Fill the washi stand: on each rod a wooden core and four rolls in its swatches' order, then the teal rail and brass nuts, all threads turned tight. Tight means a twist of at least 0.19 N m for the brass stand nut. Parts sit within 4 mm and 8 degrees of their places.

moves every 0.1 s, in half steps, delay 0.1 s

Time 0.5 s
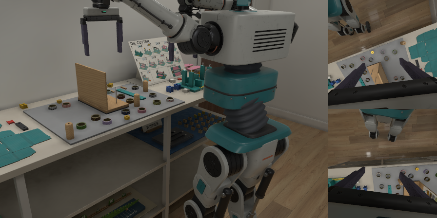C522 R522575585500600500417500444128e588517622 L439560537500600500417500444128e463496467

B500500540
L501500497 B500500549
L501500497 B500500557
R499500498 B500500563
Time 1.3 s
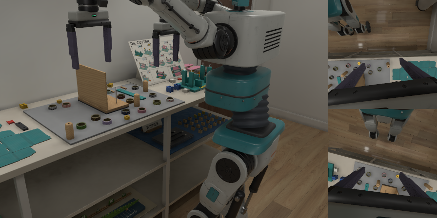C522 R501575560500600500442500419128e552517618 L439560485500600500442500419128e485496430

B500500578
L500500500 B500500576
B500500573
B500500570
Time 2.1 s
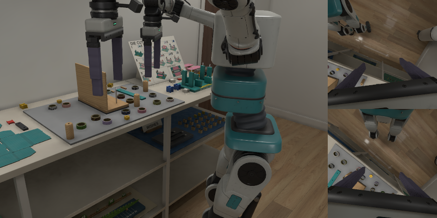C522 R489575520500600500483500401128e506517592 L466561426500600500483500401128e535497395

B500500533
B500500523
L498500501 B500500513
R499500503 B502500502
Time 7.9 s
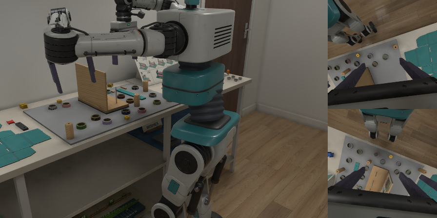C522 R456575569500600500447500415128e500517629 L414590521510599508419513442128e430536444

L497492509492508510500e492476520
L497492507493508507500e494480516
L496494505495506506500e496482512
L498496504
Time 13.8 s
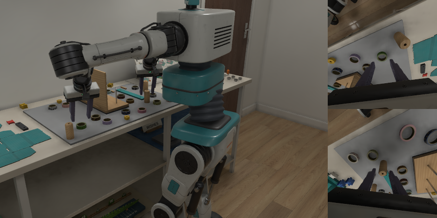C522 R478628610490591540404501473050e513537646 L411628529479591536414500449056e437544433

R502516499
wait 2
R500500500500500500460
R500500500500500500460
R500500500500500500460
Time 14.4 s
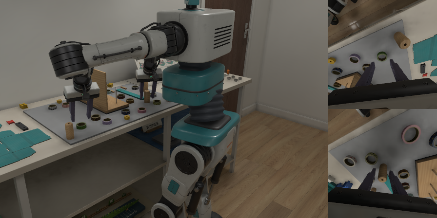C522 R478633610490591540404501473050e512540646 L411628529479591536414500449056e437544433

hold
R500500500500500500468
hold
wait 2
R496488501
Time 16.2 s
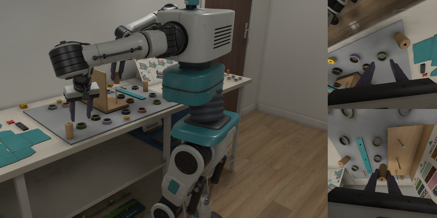C522 R434608617477591534418501443029e506527639 L411628529479591536414500449056e437544433

R406464516501480502500
R418478515501482502500
R433492512501484502500
R461508507501490502500
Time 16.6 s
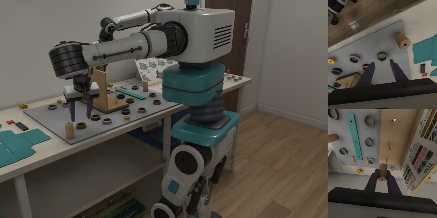C522 R413601620473591530427501431029e499528631 L411628529479591536414500449056e437544433

R488518501
hold
hold
R501502502
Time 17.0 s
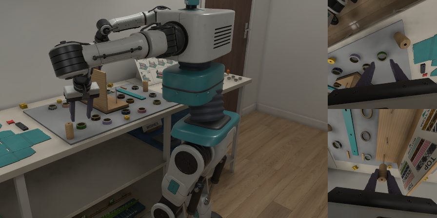C522 R408603620471591529430500428029e497530629 L411628529479591536414500449056e437544433

hold
hold
hold
R501508497 L497508499
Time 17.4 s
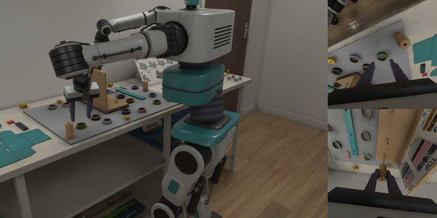C522 R408603620471591529430501428029e497530629 L411628529479591536414500449056e437544433

R502516496 L497516499
R502520496 L500528500
R501522497498500501500 L500538500498500501500
R499534498 L500532500
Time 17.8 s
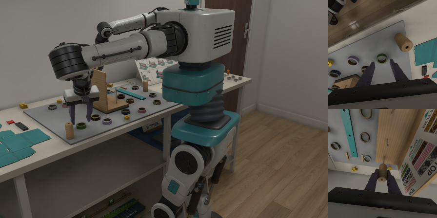C522 R409607620471591529430501428029e497532629 L411633529479591536414500448056e437545434

R501548502 L500520500500500500482
R500554500 L499510498
R502558499 L500504500
R500556500
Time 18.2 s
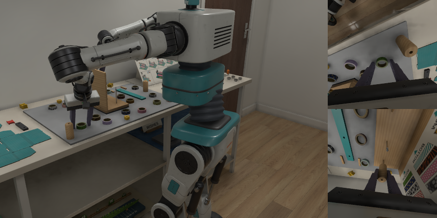C522 R409617620470591528430500428029e496537628 L411637528478591536414500449051e436547436

R502552499
R502538499 L500500500
R503522501500500500521 L500500500500500500496
R503510501
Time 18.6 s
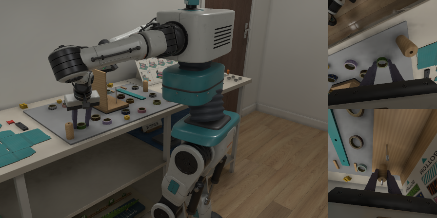C522 R408627620470591529430500428029e495543627 L411637529478591536414500449041e436547436

R503504501
R500500500
hold
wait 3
R500486500 L500488500
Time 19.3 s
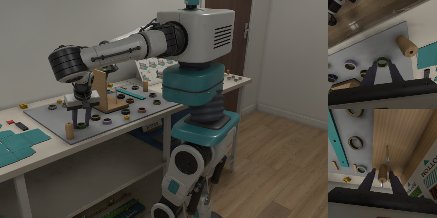C522 R409628620470591528430500428050e495544627 L411637529478591536414500448041e436547436

R500468500 L500472500
R500440500 L500448500
R503420501 L500426500
R517412510500498500500 L500410500e509468484
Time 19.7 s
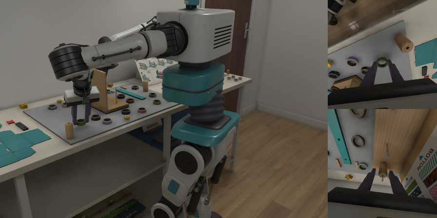C522 R409621620470591528430500428050e496540628 L411631529478591536414500448041e437545434

R537420518500496500500 L501402502
R563454535501494497500 L501402512
R584492544499490498500e575472570 L500404522500498500500
R593512550499490498500e586486572 L498412540500494500500
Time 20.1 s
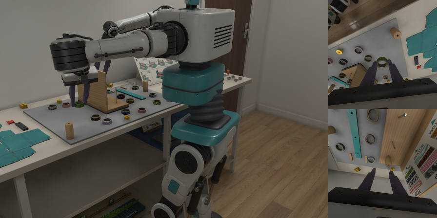C522 R417605624469591528433500426050e504529637 L411610529478591536414500448041e439539432

R594514549499490498500e587494564 L500422556500490500500
R593516550499490498500 L499438573500488500500
R592518549500490500500 L498452586500486500500
R593518550501488497500 L500464595500484500500
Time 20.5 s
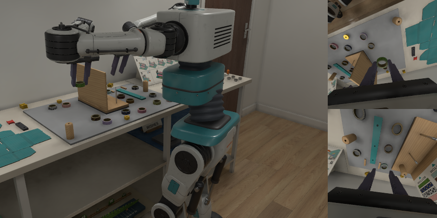C522 R437607635467591525439500421050e524527653 L411592541476591534418500443041e430534443

R593516550501488497500 L499472598501484502500e464472607
R593516548499490498500 L499476598501484502500
R590516547499490498500 L498478596501484502500
R580524542500492500500 L499478598501484502500
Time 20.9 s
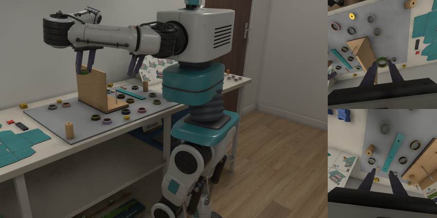C522 R458611647465591522446500416050e547529661 L410585563472591531426500433041e422529467

R563530535502494499500 L499476598501484502500
R534530518501496497500 L500476595501486502500
R511526505 L500476595503486501500e520476603
R500516500 L499478598503484501500
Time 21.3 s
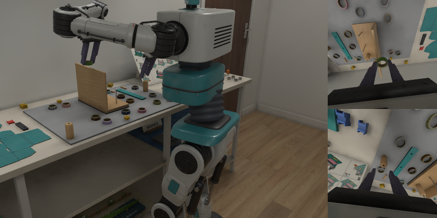C522 R471617654464591520451500413050e563533663 L410580584468591527434499425041e421525492

L499482598501484502500
L501492597501484502500
L500510595503486501500
L500542578503488501500
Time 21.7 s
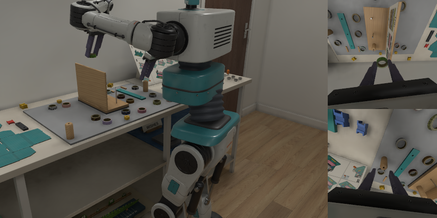C522 R471619654465592520451500413050e563534663 L409576606465591522445499417041e429522516

L498572554501492502500
L496590529501496502500e515542529
L497598509e500546507
L498592501e495544496
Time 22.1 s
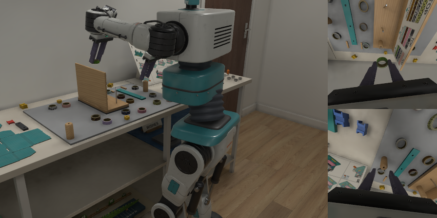C522 R471619654465592520451500413050e563534663 L409590619463591520451499413041e436530530

L499578498
L499552498
L501530497
L502514499
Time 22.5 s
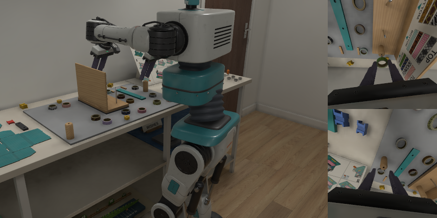C522 R471619654465592520451500413050e563534663 L409607619463591521451500413041e436538530

hold
L500500500
hold
R500502500 L500500500
R502514499 L501512497
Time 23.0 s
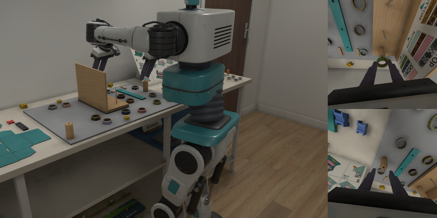C522 R471619654465592520451500413050e563534663 L409609619463591521451500413041e436539530

R501528497 L503526498
R501546497501500502500e488512501 L502536499
R501556497e487516502 L500540500
R501548497e489518502 L500544500
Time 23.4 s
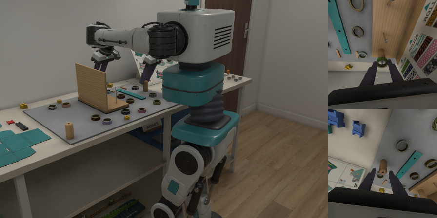C522 R471627654465591521451500413050e561536663 L409615618463591520451500413041e436542530

R501534497498500501460e490510500 L500548500
R500518500500500500460 L502556499
R501504502500500500460 L500556500
R501500502 L500546500
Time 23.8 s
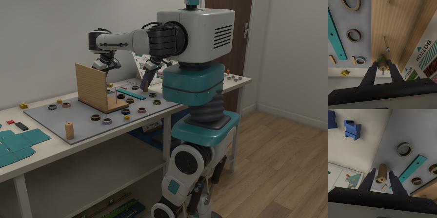C522 R471633653464591520451500413050e559538663 L409626618463591520451500413041e437548531

R500500500500500500460 L500532500500500500515
L500516500
hold
hold
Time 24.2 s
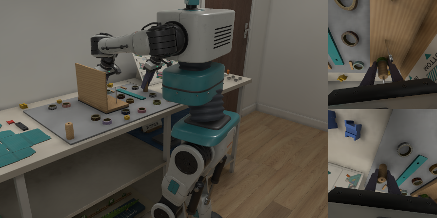C522 R471633653464591520451500413029e559538663 L409632618463591520451500413048e439552532

L500500500
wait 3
L500486500
L500470500e493476497
L500442500
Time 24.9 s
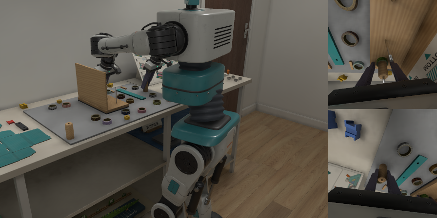C522 R471633653464591520451500413029e559538663 L409631618463591520451500413056e438552532

R500498500 L500420500
R498488497 L500404500
R492476491500498500500 L500396500
R477462477500496500500 L500394500e496440491
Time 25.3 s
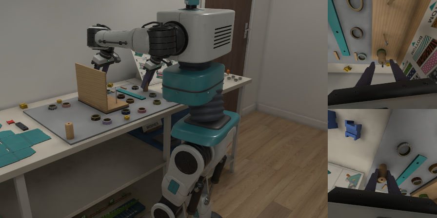C522 R471632653464591520451500413029e559538663 L409614618463591521451500413056e436542530

R458450461500494500500 L499396496499498498500e499440491
R443450445500492500500 L499398481499492498500e498444489
R435454438500490500500 L497406463498484497500
R433456434500490500500 L495426436497472492500
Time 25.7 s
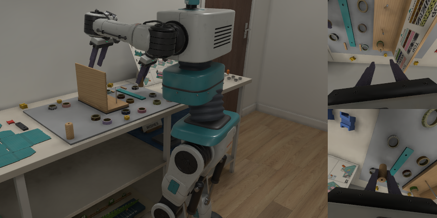C522 R463622645463591519455500411029e551534662 L409591617463591520453500412056e435530528

R430458434498490501500 L494454410496460491500
R430460434498488501500 L494484395496454491500
R432460433500488500500 L495504390497452488494e467492438
R432460433500490500500 L495516387498450487500e467500431
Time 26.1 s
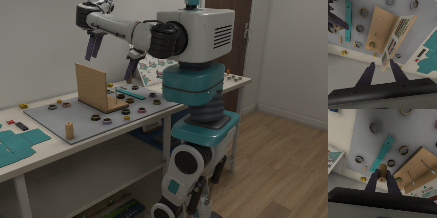C522 R448613630462591515462500407029e535530658 L408579599465593508479501402056e430523518

R432460433501490502500 L494520388499450488500e469506427
R432460433499488503500 L495522390499450488500e473512429
R432464435498488501500 L497522390500450486500e477512424
R439476443500490500500 L499522392501450487500
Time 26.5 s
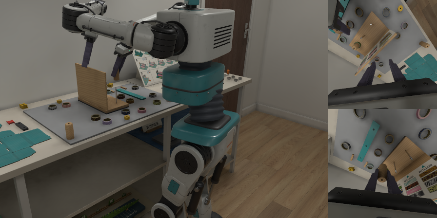C522 R433604614461591512470500405029e519526649 L408583574473596497516501401050e423524501

R451492453501494502500 L497522390502450489500
R475508474499496503500 L497520393504450488500
R493516493 L496518396504450488500
R500512500 L499518396505452489500
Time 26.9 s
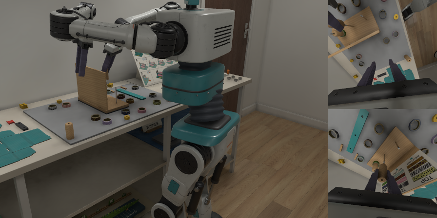C522 R423602604460591510475500403029e509526642 L408587550484598491552501415050e420528481

R501504502 L496518396506452491500e515512395
L496518396509452492500
L496520399509452492500
L495528401507452493500
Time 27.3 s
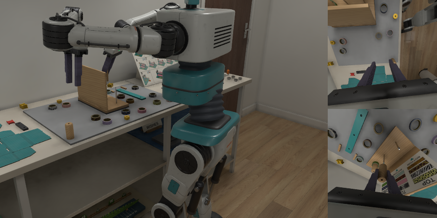C522 R423603604460591510476499403029e509526642 L407591526494600493580501440050e424531457

R500500500502500499500 L494540407507456495500
L496562427508466497500
L497580449505476497500
L499586474502486499500
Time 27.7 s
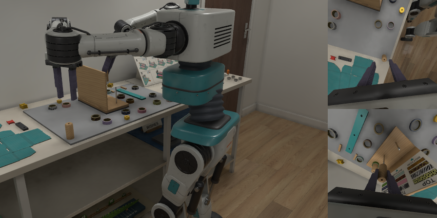C522 R423603604460591510476500403029e509526642 L407603505500600500596500471050e436538435

L500580493
L500556500
L500532500
L500514500
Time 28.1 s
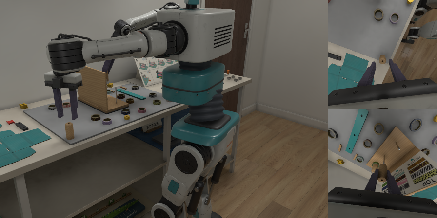C522 R423603604460591510476500403029e509526642 L407617503500600500597500475050e436541435

hold
hold
R501508497 L501514502
R502516496 L501528502
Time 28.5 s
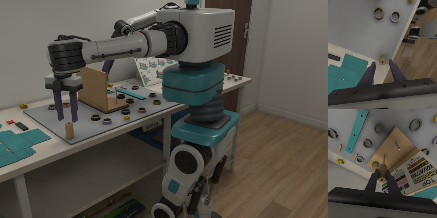C522 R423603604460591510476500403029e509526642 L407619503500600500597500475050e436541435

R501520497 L502546499
R501524497 L501556497e494506509
R502536499 L500550500
R500546500 L498532501500500500460
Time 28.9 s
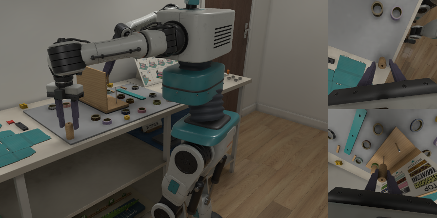C522 R423608604460591510475500403029e508529641 L407629503500600500597500475050e435543436

R500554500 L502518499500500500460
R500556500e492526496 L500506500500500500460
R500554500e491526494
R500550500e495526496
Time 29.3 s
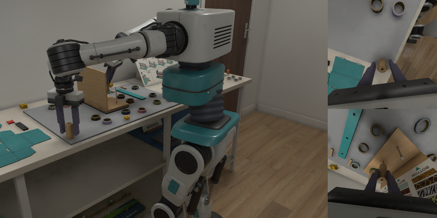C522 R423619604460591510476500403029e507534641 L407634503500600500597500475050e434544437

R501538502e496520498 L500500500500500500470
R500524500498500501521e500510500
Re500502500
R500502500
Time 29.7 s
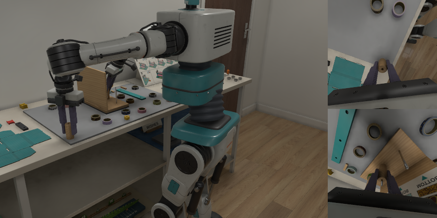C522 R423628604460591510476500403029e506539640 L407633503500600500597500475029e434544437

hold
hold
R502500499
hold
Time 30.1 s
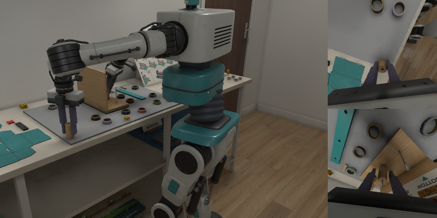C522 R423628604460591510475499403050e506539640 L407633503500600500597500475029e434544437

hold
hold
R498486501 L500488500
R498470501 L500470500
R499446503501504497500 L500444500
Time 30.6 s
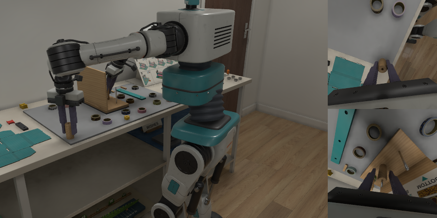C522 R423627604460591510475499403050e506538640 L407632503500600500597500475029e435544437

R501426509499512496500 L500420500
R502420521496528491500 L502404503500502500500
R504428534494546485500 L505400511
R501456540489558481500 L511402526500504500500
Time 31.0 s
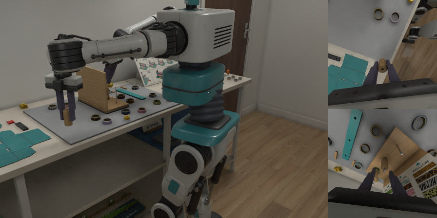C522 R423612606465593513465499406050e506530640 L407616504500600500597500475029e436540435

R502488542486564480506 L517408542499508498500
R503508544483564482500 L523422559499510498500e469472550
R502514542481564484500 L529436575500512500500e466470557
R501516540479566488500 L533450584500516500500e464476571
